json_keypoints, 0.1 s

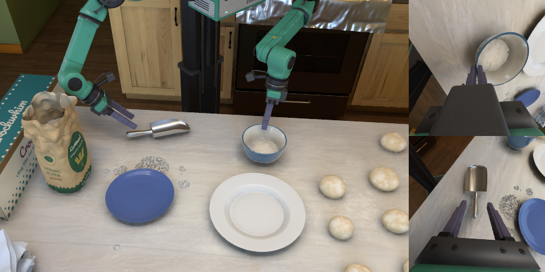R 158 -522 82, 35 57 -75, 91 -41 11, 50. L 448 -198 74, 6 -24 -97, 63 -74 23, 4. Camera 1073 -993 966, -55 47 -69, 65 76 0
{"right": {"points": [115.7, -589.9, 171.6, 126.3, -507.9, 77.9, 189.2, -536.3, 85.9]}, "left": {"points": [440.7, -168.7, 190.1, 455.4, -206.7, 76.7, 440.5, -189.2, 71.3]}}

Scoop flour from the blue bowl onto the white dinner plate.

{"right": {"points": [113.9, -592.8, 168.3, 124.1, -510.9, 74.4, 187.7, -539.2, 82.8]}, "left": {"points": [441.1, -168.1, 189.8, 454.7, -205.6, 76.2, 442.0, -190.7, 71.5]}}
